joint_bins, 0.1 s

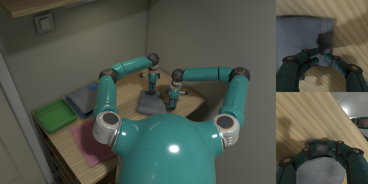R joints 116 57 -92 110 95 -72 -103, 471 -95 836, 2 3 -100, -100 1 -2, 22, tips 0 -21 145, 12 19 147, -12 19 147. L joints 109 34 -73 68 -89 85 48, 591 7 849, 1 -9 -100, 99 -16 2, 14, tips 0 16 146, 12 -15 146, -12 -14 146. Torso joints 395. Base. Camera -494 146 1820, 74 -3 -67, 0 -100 4

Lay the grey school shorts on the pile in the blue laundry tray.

130 128 129 130 129 126 132 103 128 128 128 128 128 128 128 129 128 128 133 129 138 129 129 133 97 128 132 127 128 124 128 128 124 128 128 128 128 128
